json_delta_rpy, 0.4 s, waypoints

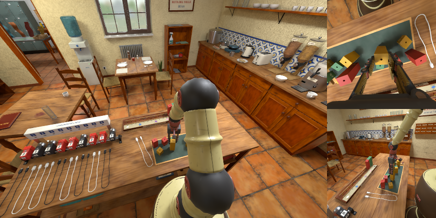R 397 -232 129, -1 0 -100, 62 78 0, 39. Base. Camera 42 137 947, 58 -45 -68, -61 -79 0

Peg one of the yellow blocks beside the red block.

{"arm": {"position": {"x": 13.9, "y": -2.5, "z": 87.2}, "rotation": {"roll": 0.2, "pitch": 0.2, "yaw": 3.9}, "grip": 0.23}, "base": {"forward": 0.1, "left": 0.1, "turn_left": 0.0}}
